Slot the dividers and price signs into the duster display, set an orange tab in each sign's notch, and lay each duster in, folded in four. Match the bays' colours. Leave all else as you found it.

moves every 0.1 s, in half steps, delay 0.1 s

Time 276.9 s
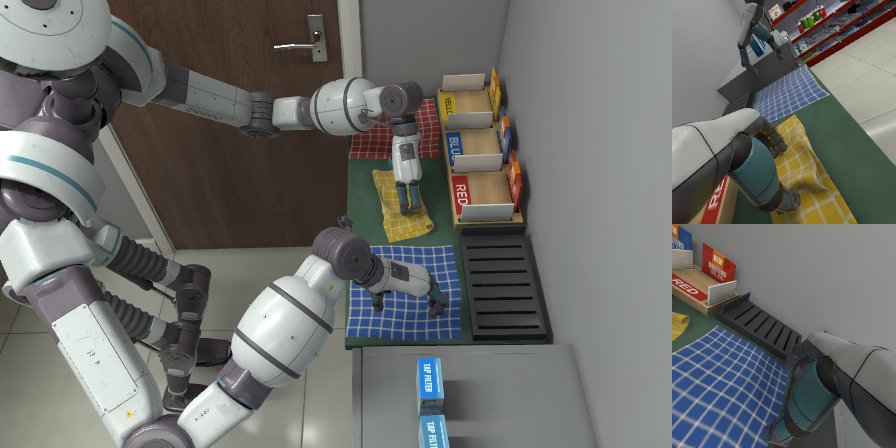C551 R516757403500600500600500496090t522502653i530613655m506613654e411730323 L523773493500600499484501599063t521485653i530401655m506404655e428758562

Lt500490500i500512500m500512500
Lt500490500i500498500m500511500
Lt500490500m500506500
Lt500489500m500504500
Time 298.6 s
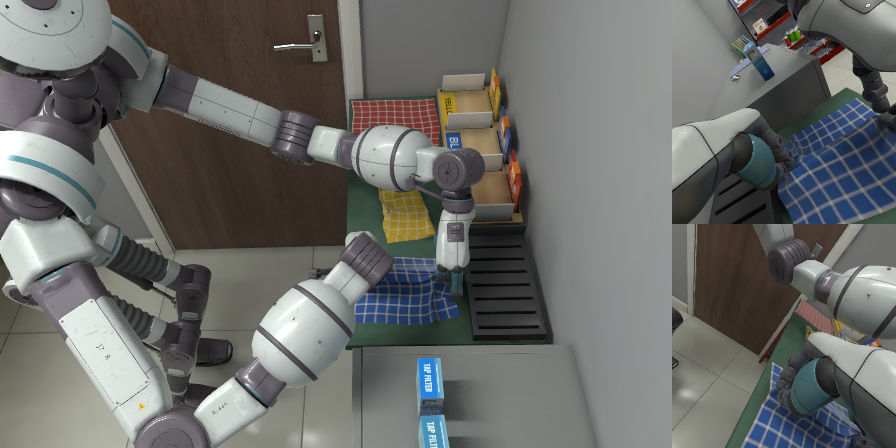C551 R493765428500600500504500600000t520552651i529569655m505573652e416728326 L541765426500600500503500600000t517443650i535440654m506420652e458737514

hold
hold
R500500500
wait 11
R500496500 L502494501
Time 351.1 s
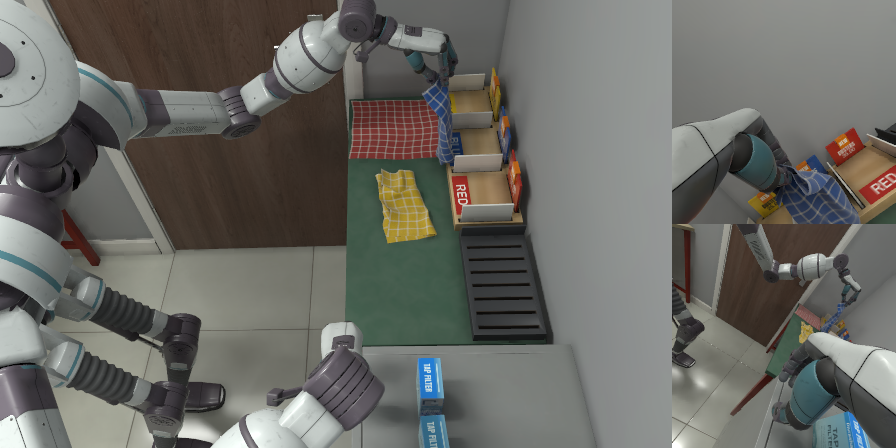C551 R484731356500600500504500600036t521530653i530586654m506586655e402710267 L549713532542591495410542511000t517455654i526439654m506440654e413744550

L523510499
L523510499
L523508499
L523508499
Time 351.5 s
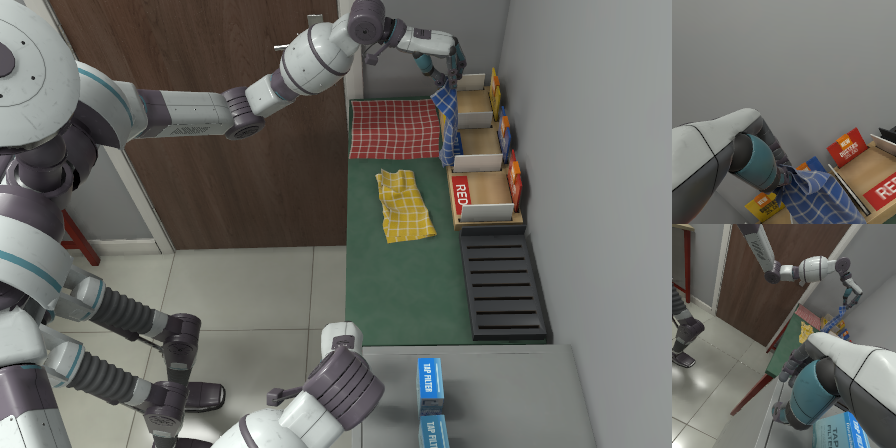C551 R484731356500600500504500600036t521530653i530586654m506586655e402710267 L554715531541591495410542511000t517455654i526439654m506440654e416743548

L523508499
L523510499
L523508499
L523506499
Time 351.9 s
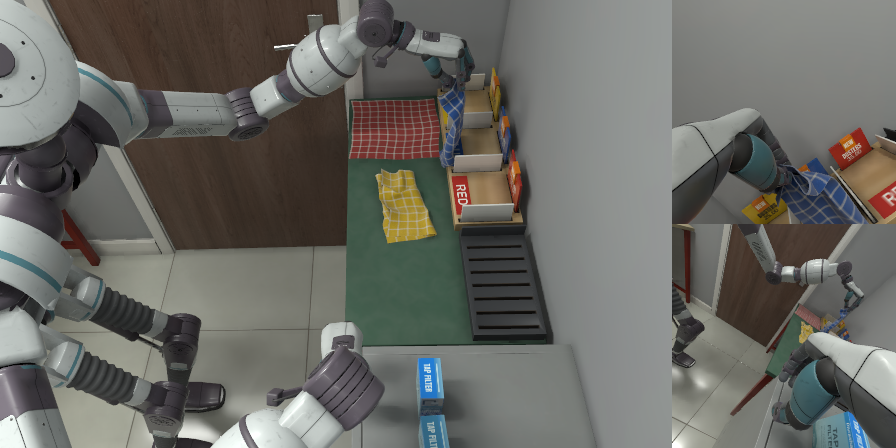C551 R484731356500600500504500600036t521530653i530586654m506586655e402710267 L559717531542591495410542511000t517455654i526439654m506440654e419743546

L523506499
L523508499
L523508499
L523508499
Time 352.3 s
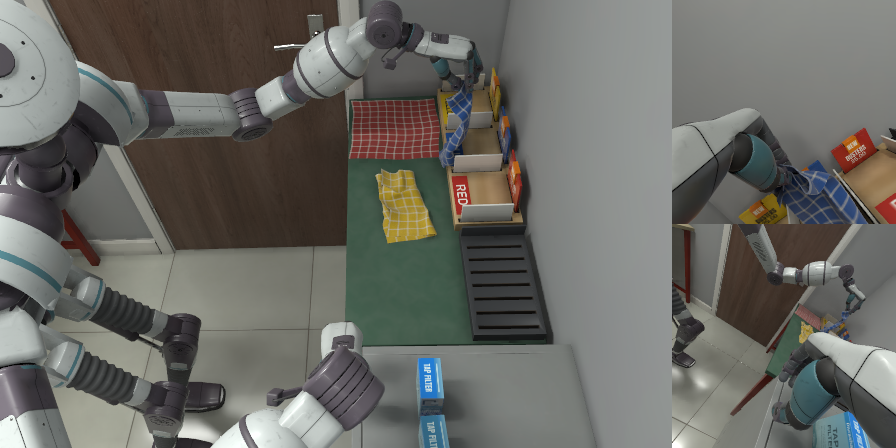C551 R484731356500600500504500600036t521530653i530586654m506586655e402710267 L564718531542591495410542511000t517455654i526439654m506440654e422742544

L523508499
L518506498
L513504499
L509502501
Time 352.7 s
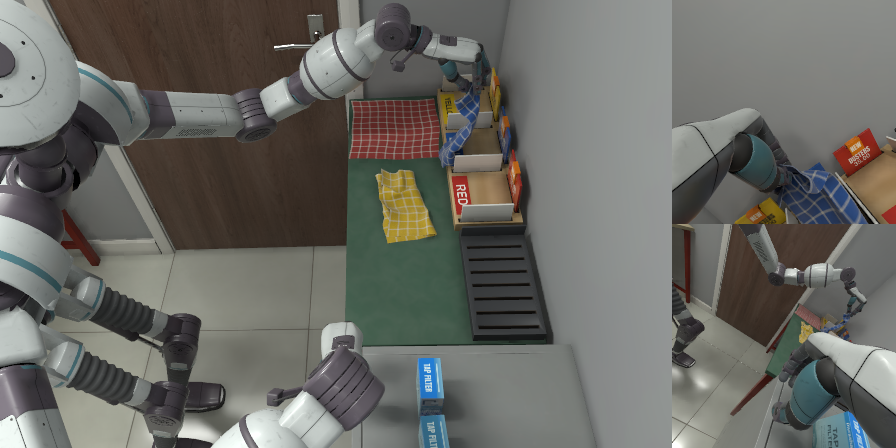C551 R485731356500600500504500600036t521530653i530586654m506586655e402710267 L568720531542591495410542511000t517455654i526439654m506440654e425741542

L504502501
hold
hold
hold
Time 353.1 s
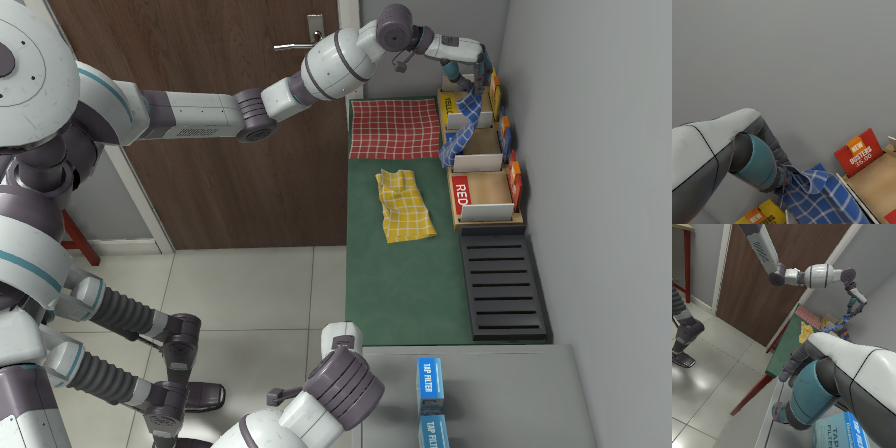C551 R484731356500600500504500600036t521530653i530586654m506586655e402710267 L569720531542591495410542511000t517455654i526439654m506440654e426740542

hold
hold
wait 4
L497496500
L493492500
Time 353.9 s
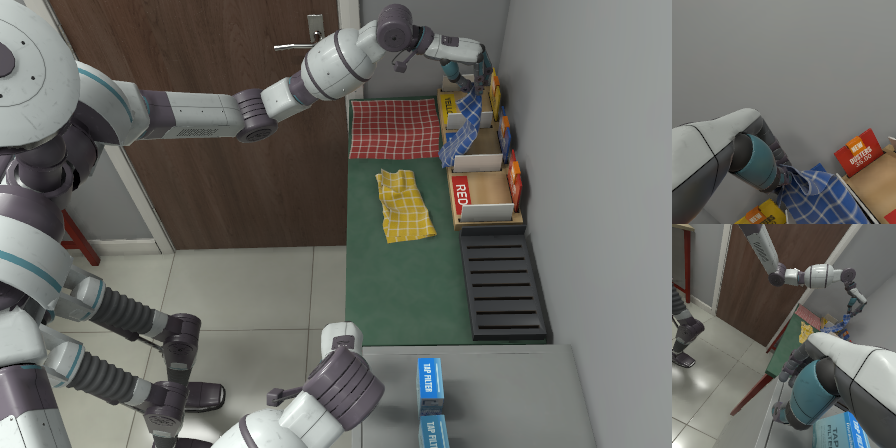C551 R484731356500600500504500600036t521530653i530586654m506586655e402710266 L569720531542591495410542511000t517455654i526439654m506440654e426741542

L487488501
L484484501
L482480502
L479478502
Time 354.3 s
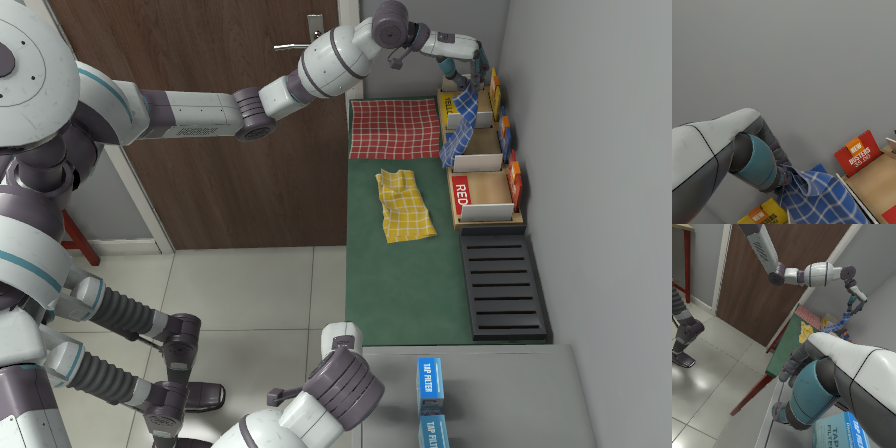C551 R484731356500600500504500600036t521530653i530586654m506586655e402710266 L566717531542591495410542511000t517455654i526439654m506440654e425740543

L477478501e494502505
L476478500497502500500
L476482500
L474486501
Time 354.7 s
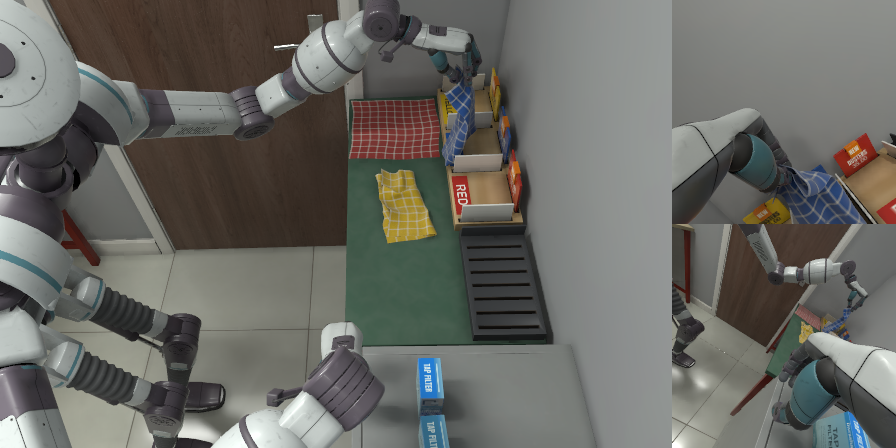C551 R484731356500600500504500600036t521530653i530586654m506586655e402711266 L561712531542591494410543511000t517455654i526439654m506440654e423741545

L472492502
L470494501
L467496501
L467498501
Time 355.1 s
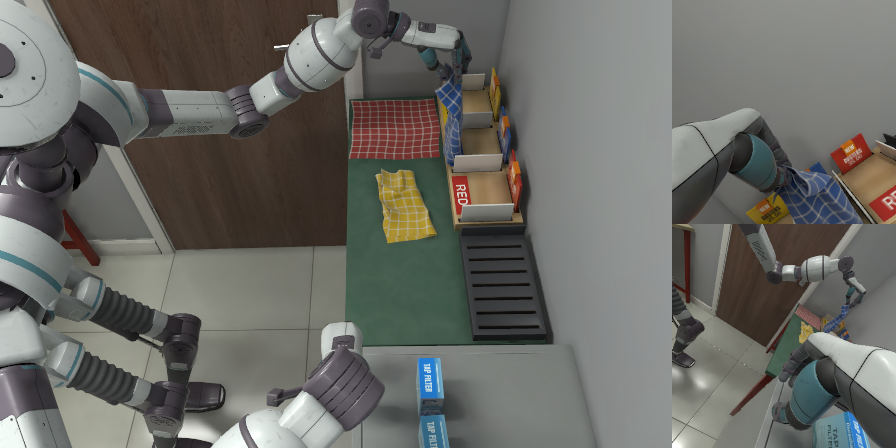C551 R484731356500600500504500600036t521530653i530586654m506586655e402710266 L555711531542590494410543512000t517455654i526439654m506440654e420741547

L469496502
L469498502
L468498500
L470500501
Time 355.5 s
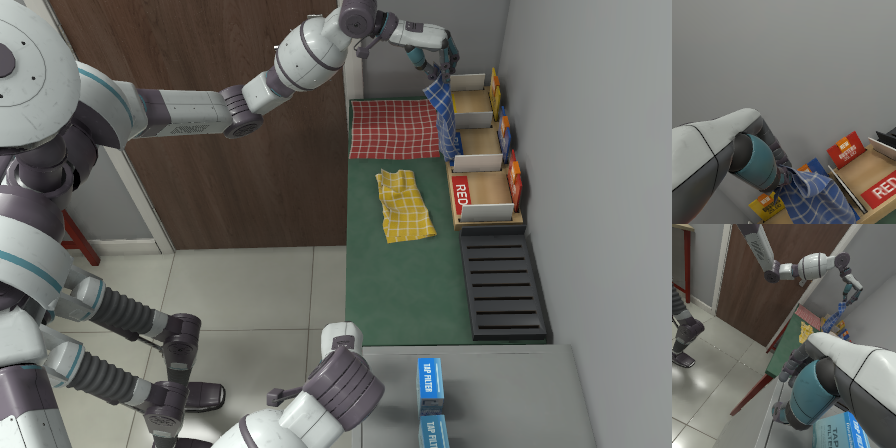C551 R484731356500600500504500600036t521530653i530586654m506586655e402710266 L548710531542590494410543512000t517455654i526439654m506440654e415743550

L470502501
L472508502
L477516501
L482522502
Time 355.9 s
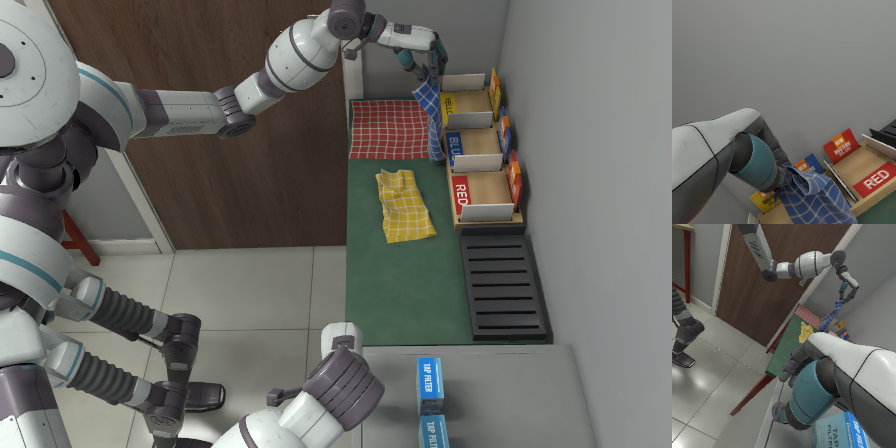C551 R484731356500600500504500600036t521530653i530586654m506586655e402710266 L542711532542590494410543512000t517455654i526439654m506440654e410745552

L487524501
L494522501
L498516499
L500512500
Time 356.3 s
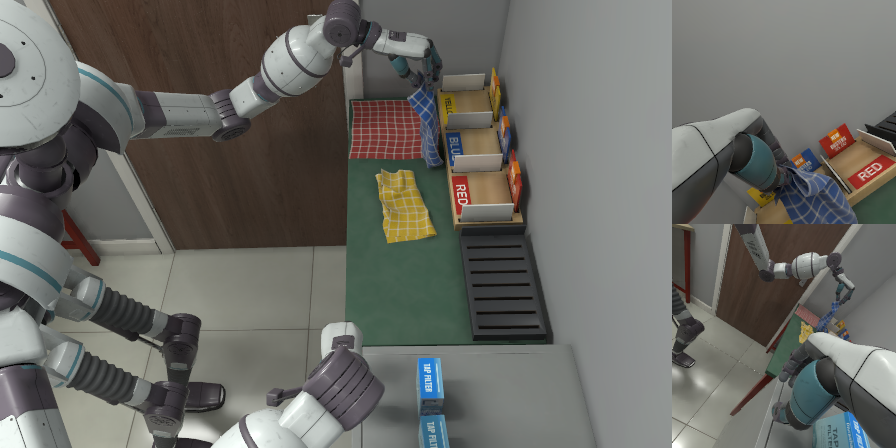C551 R484731356500600500504500600036t521530653i530586654m506586655e402710266 L539716532542591494410542512000t517455654i526439654m506440654e405748552

L500508500
hold
hold
hold
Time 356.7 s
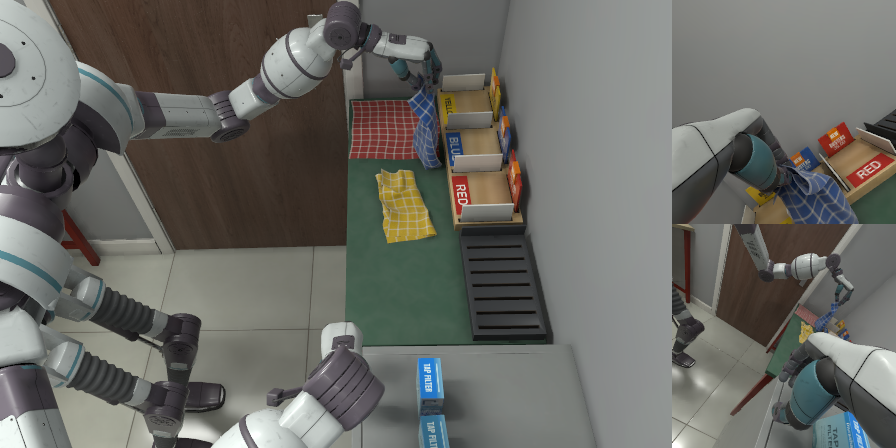C551 R484731356500600500504500600036t521530653i530586654m506586655e402710266 L539717532542591494410542512000t517455654i526439654m506440654e404748552

hold
hold
L504500501
L507500500
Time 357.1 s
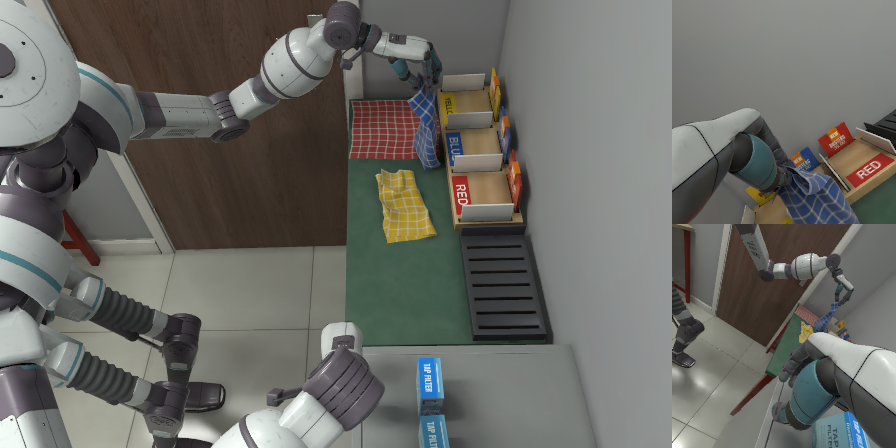C551 R484731356500600500504500600036t521530653i530586654m506586655e402710266 L540717532542591494410542512000t517455654i526439654m506440654e404748552

L513500499
L520500499
L524500500
L526500499
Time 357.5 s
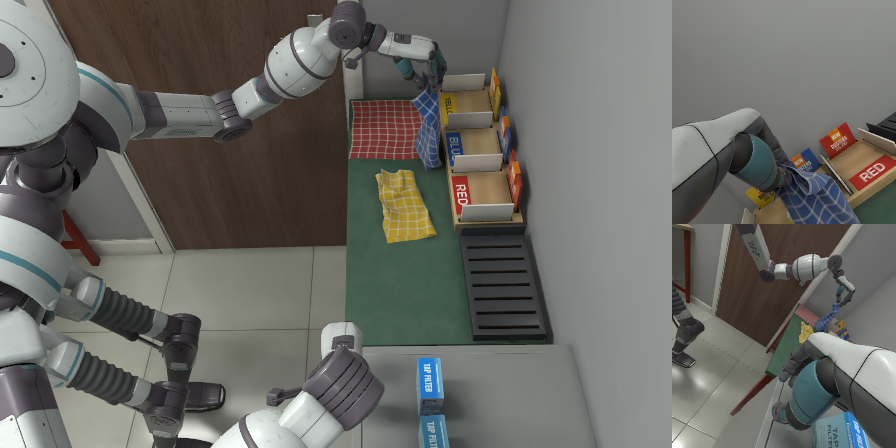C551 R484731356500600500504500600036t521530653i530586654m506586655e402710267 L543717532542591494410542512000t517455654i526439654m506440654e407748552

L526500499
L526498499
L527500500
L527500500501498498500
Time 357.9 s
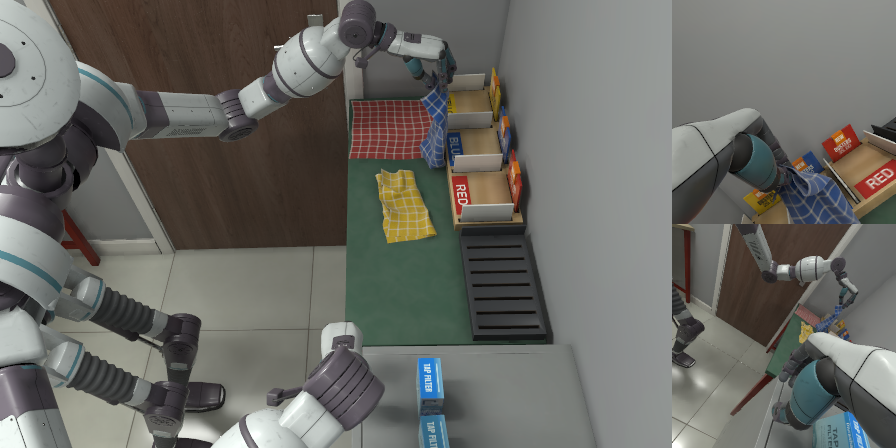C551 R484731356500600500504500600036t521530653i530586654m506586655e402710267 L548717532541591494410542512000t517455654i526439654m506440654e411746550

L527500500
L526500499
L527500500e523496485
L527500500
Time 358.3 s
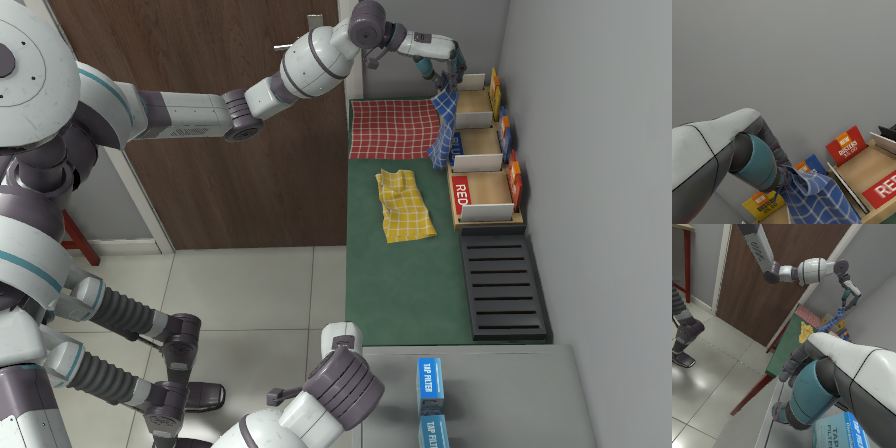C551 R484731356500600500504500600036t521530653i530586654m506586655e402710267 L554717532542591495410542511000t517455654i526439654m506440654e415745548

L526502499
L526498501
L527500500
L527500500
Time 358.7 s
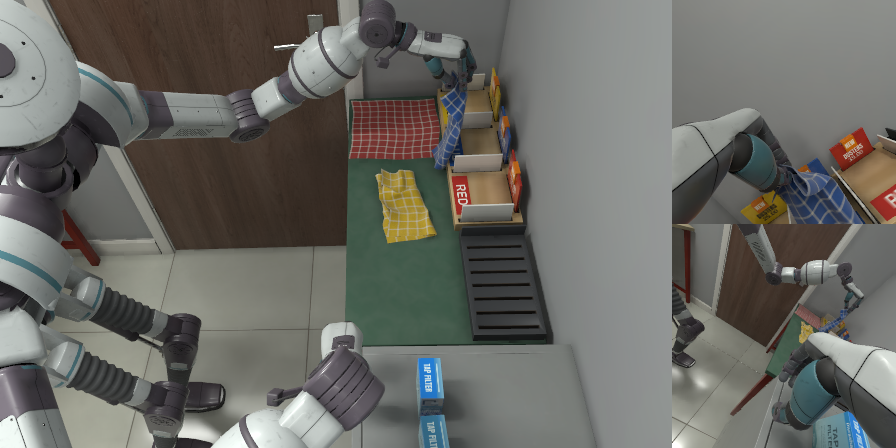C551 R484731356500600500504500600036t521530653i530586654m506586655e402710267 L560717532542591495410542511000t517455654i526439654m506440654e420743545

L526502499
L526502499
L527502500
L527500500
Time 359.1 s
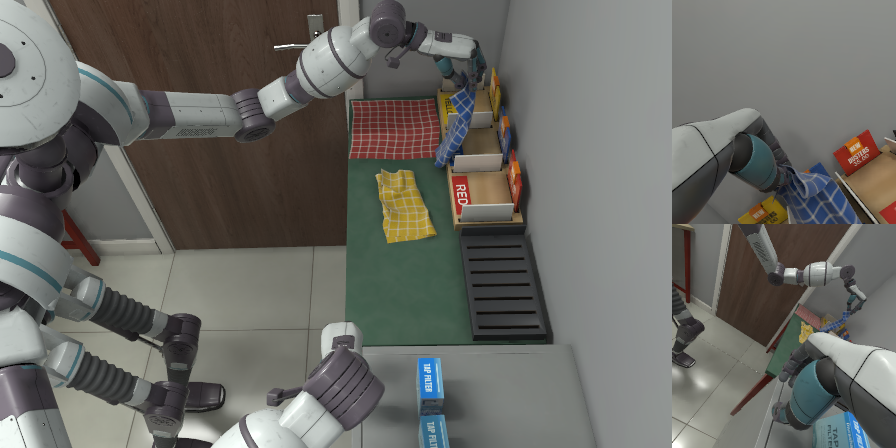C551 R484731356500600500504500600036t521530653i530586654m506586655e402710267 L566718531542591494410542511000t517455654i526439654m506440654e424741543

L527500500
L526500499
L523504499
L520502499
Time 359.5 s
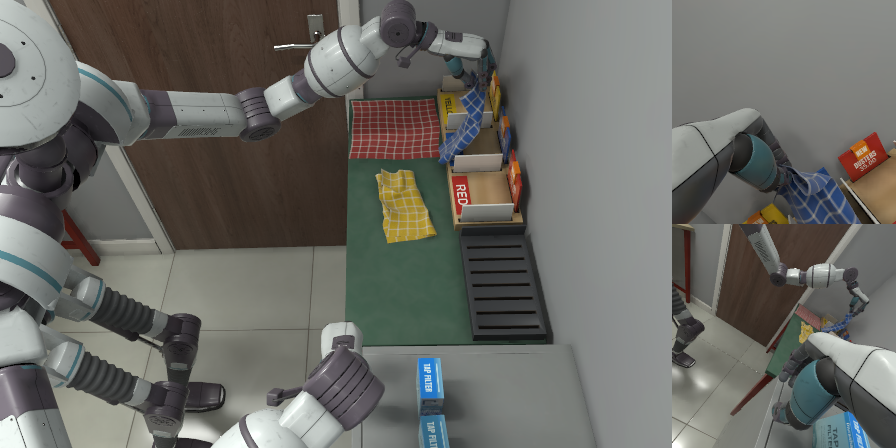C551 R484731356500600500504500600036t521530653i530586654m506586655e402710267 L572718531542591495410542511000t517455654i526439654m506440654e428739541

L514500500
L512500501
hold
hold
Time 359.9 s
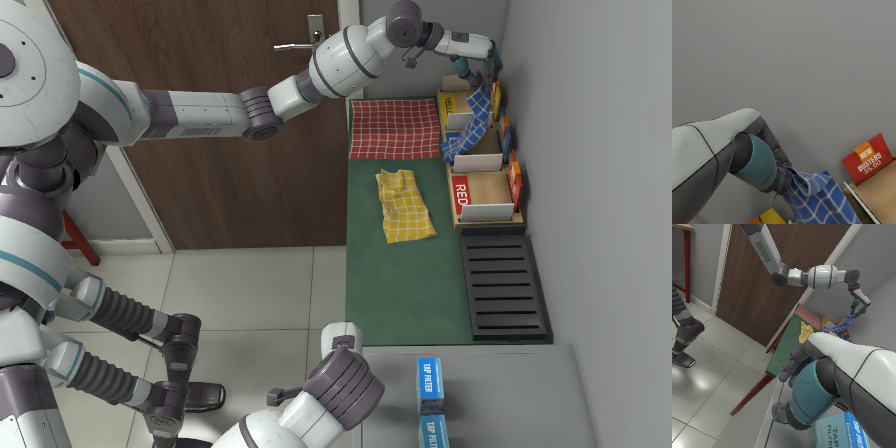C551 R484731356500600500504500600036t521530653i530586654m506586655e402710267 L575718531542591495410542511000t517455654i526439654m506440654e431738539

hold
hold
hold
L499500502
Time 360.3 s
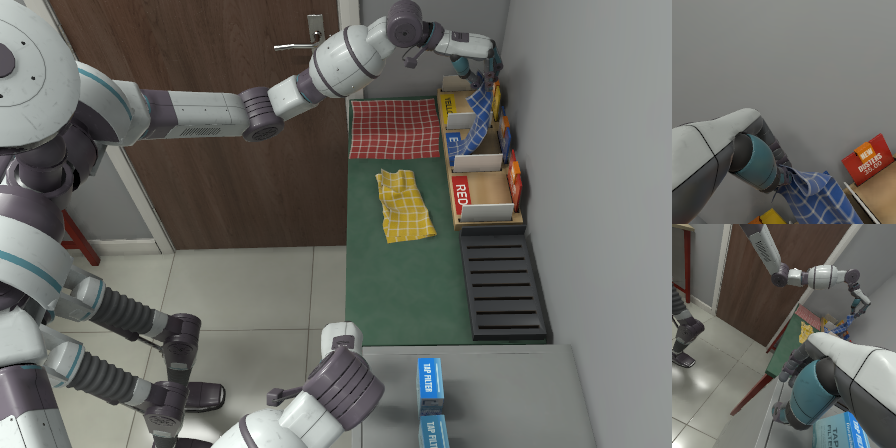C551 R484731356500600500504500600036t521530653i530586654m506586655e402710267 L575718531542591495410543511000t517455654i526439654m506440654e431738539

hold
hold
hold
L500500500502500501500
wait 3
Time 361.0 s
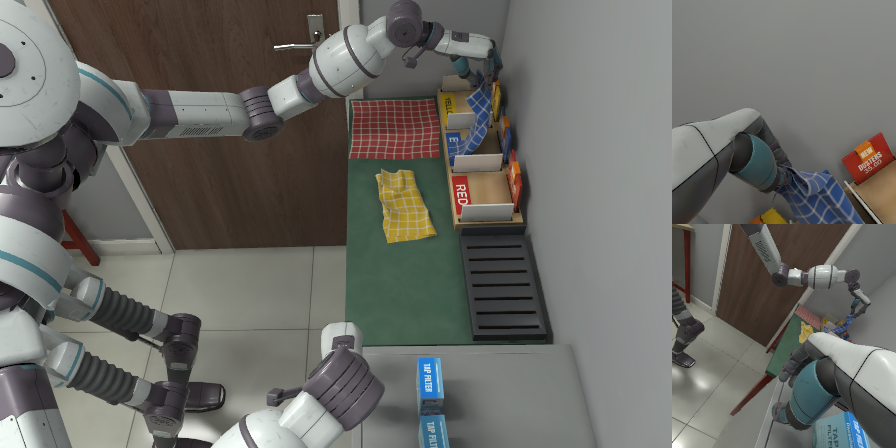C551 R484731356500600500504500600036t521530653i530586654m506586655e402710266 L575718532542591495410542511000t517455654i526439654m506440654e431737540

L498492499
L496484499500500497500
L491474499
L488468499500502497500
L486458500500502497500
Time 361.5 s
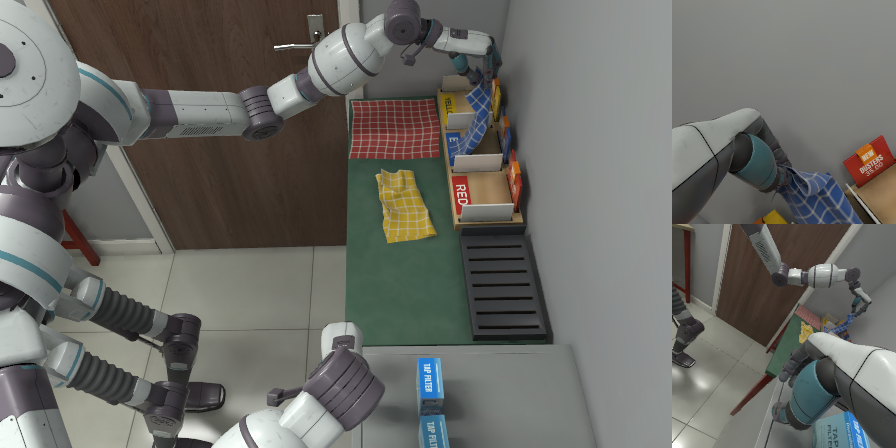C551 R485731356500600500504500600036t521530653i530586654m506586655e402710266 L574715531543590495410543511000t517455654i526439654m506440654e431737540

L484456498500500497500
L485456497500500497500
L487464498500500497500
L490472500
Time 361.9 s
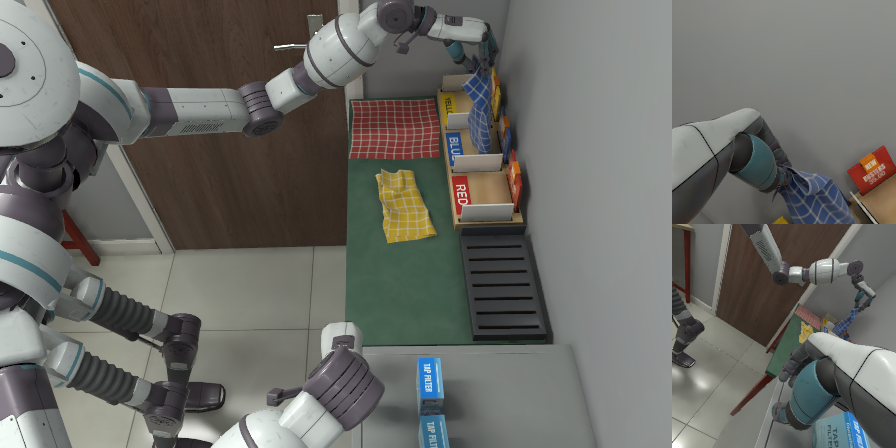C551 R484731356500600500504500600036t521530653i530586654m506586655e402710267 L571706531545589495412545512000t517455654i526439654m506440654e431735542

L494482501
L497490500
L498496499
hold
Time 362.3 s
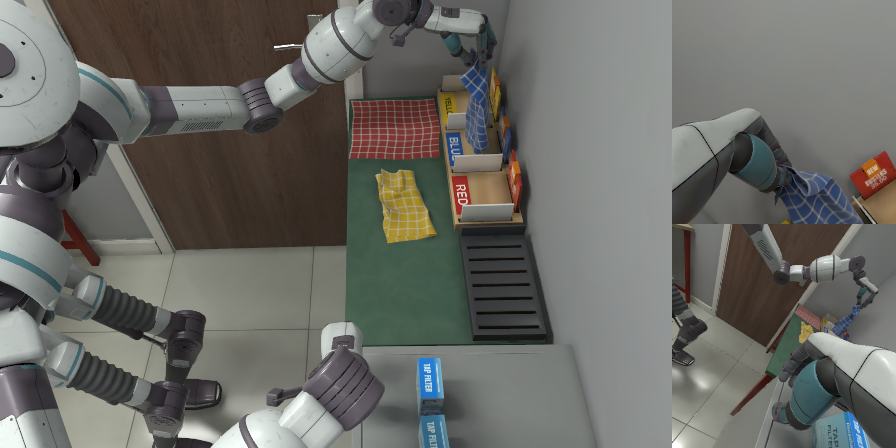C551 R484731356500600500504500600036t521530653i530586654m506586655e402710266 L569702531546589495412546511000t517455654i526439654m506440654e431734543

hold
hold
B494500500
B480500500
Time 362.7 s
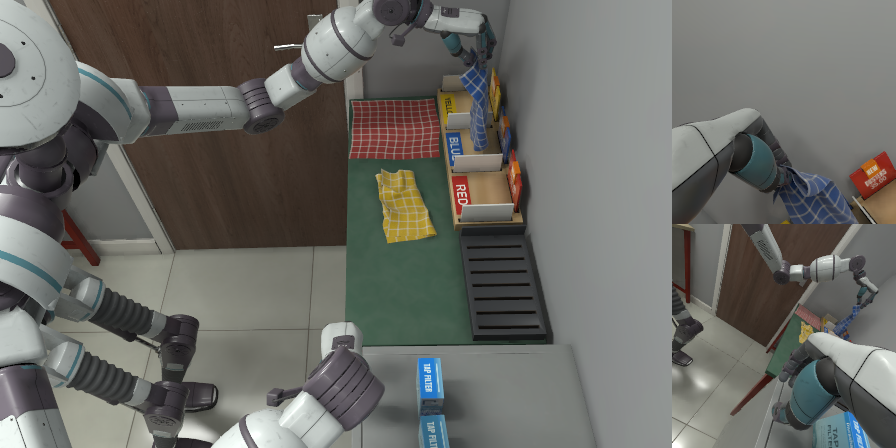C551 R484731356500600500504500600036t521530653i530586654m506586655e402710266 L569701531546589495412546511000t517455654i526439654m506440654e431734543

L496496499500500497500 B464500500
B455500500
B454500500
B463500500
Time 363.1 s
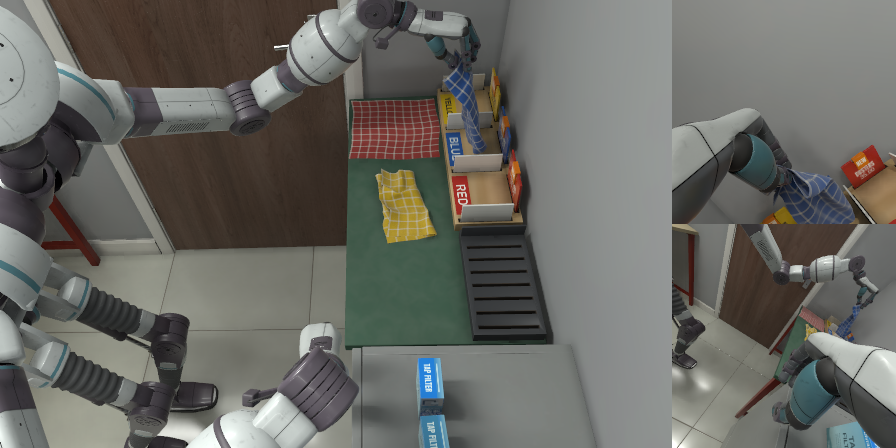C551 R472732356500600500504500600036t521530653i530586654m506586655e389711267 L557702531546589494412546511000t517455654i526439654m506440654e418734543

B480500500
hold
hold
hold
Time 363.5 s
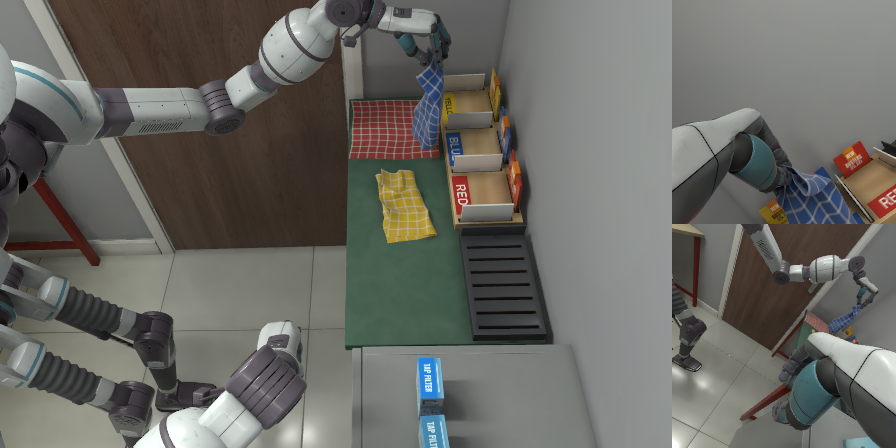C551 R460731356501600500504500600036t521530653i530586654m506586655e378710267 L545700532547588495413547511000t517455654i526439654m506440654e408734544

hold
hold
hold
hold
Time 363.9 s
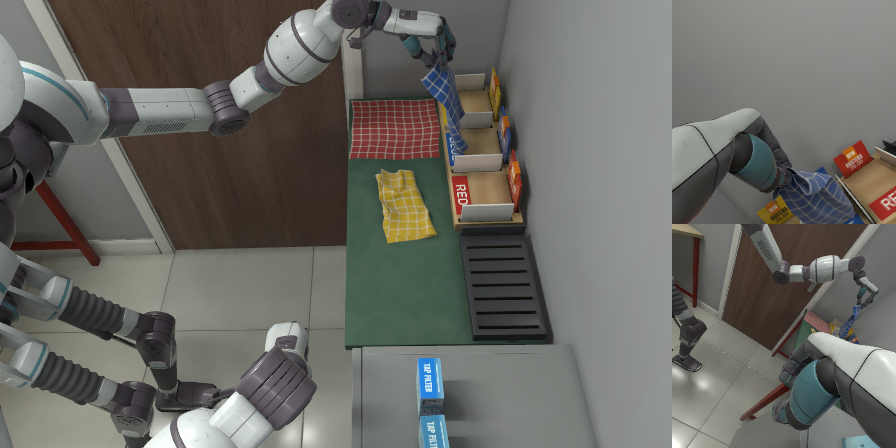C551 R462731357500600500504500600036t521530653i530586654m506586655e380710267 L546701532547588494412547511000t517455654i526439654m506440654e409734544

hold
L502502501
hold
hold
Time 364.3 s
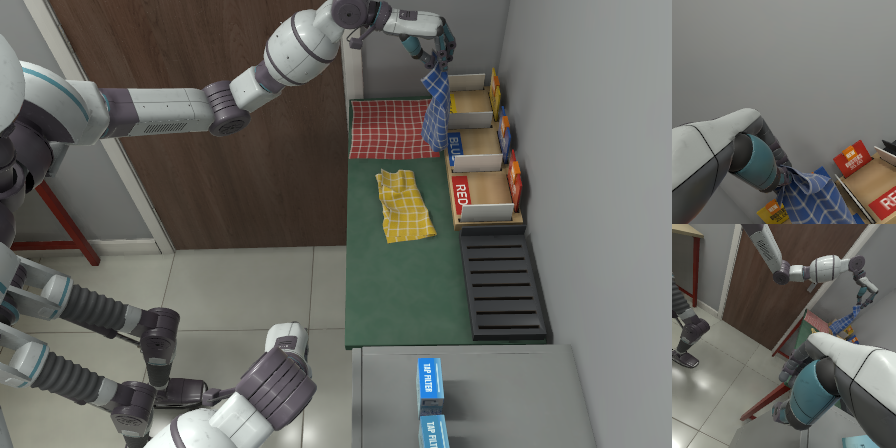C551 R462732356500600500504500600036t521530653i530586654m506586655e379710267 L547702532546588494412547511000t517455654i526439654m506440654e408734544

hold
L501500498
hold
hold
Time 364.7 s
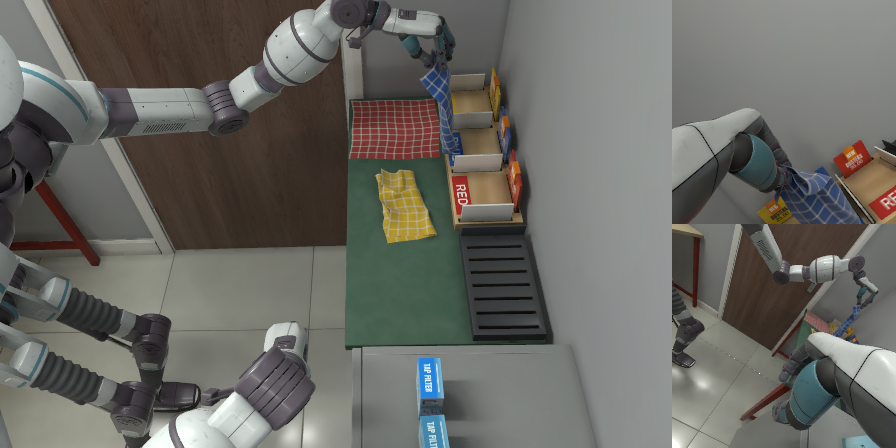C551 R462731356500600500504500600036t521530653i530586654m506586655e379710267 L546701532547588494412547511000t517455654i526439654m506440654e408734544

hold
hold
hold
hold
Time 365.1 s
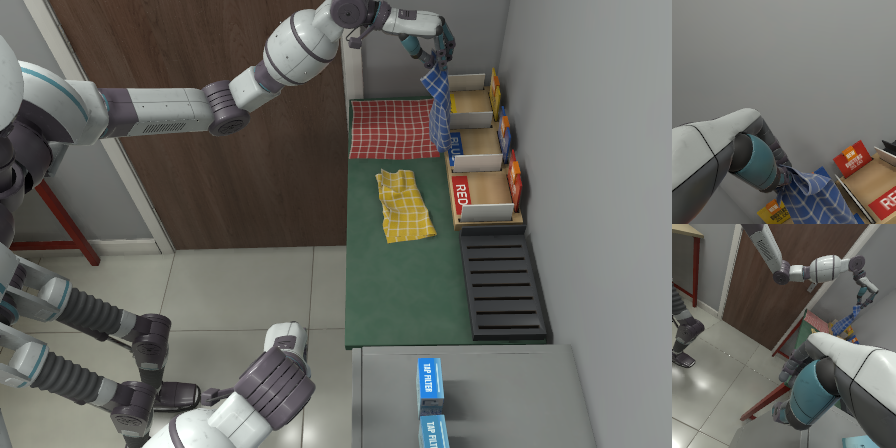C551 R462731356500600500504500600036t521530653i530586654m506586655e379710267 L546701532547588494412547511000t517455654i526439654m506440654e408734544

hold
hold
hold
hold
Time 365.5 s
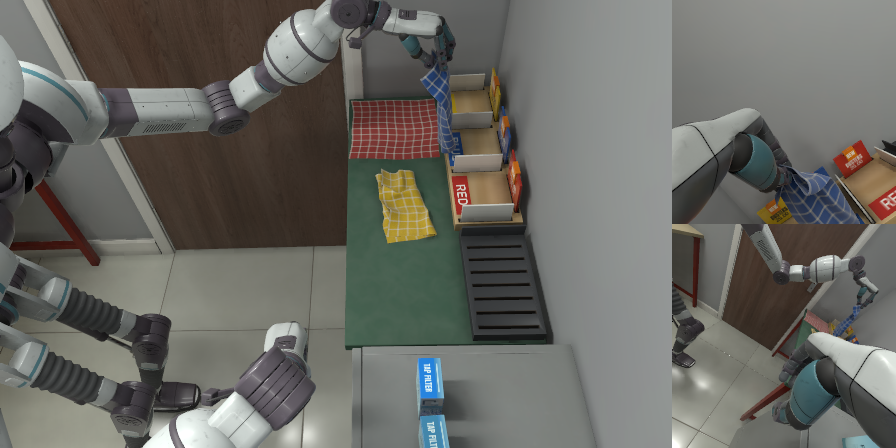C551 R462731356500600500504500600036t521530653i530586654m506586655e379710267 L546701532547588494412547511000t517455654i526439654m506440654e408734544

hold
hold
hold
hold
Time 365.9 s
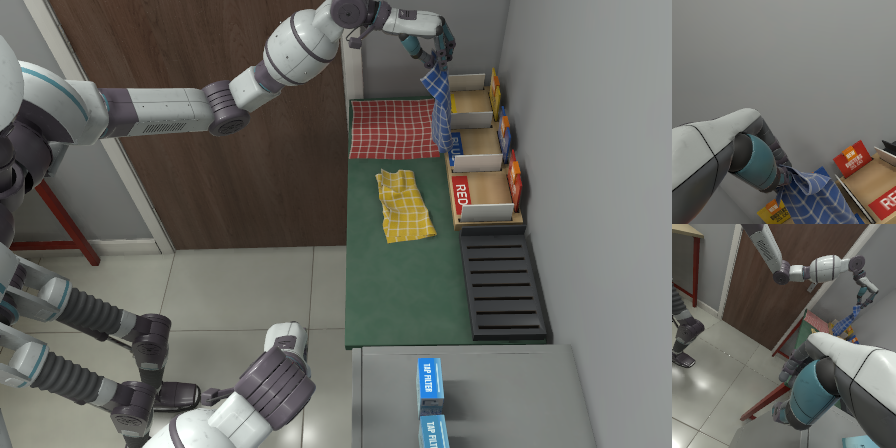C551 R462731356500600500504500600036t521530653i530586654m506586655e379710267 L546701532547588494412547511000t517455654i526439654m506440654e408734544

hold
hold
hold
hold
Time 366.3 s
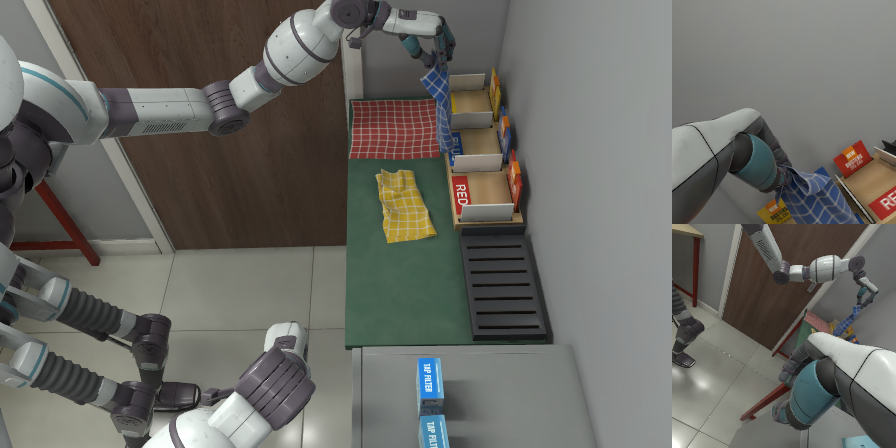C551 R462731356500600500504500600036t521530653i530586654m506586655e379710267 L546701532547588494412547511000t517455654i526439654m506440654e408734544

hold
hold
hold
hold
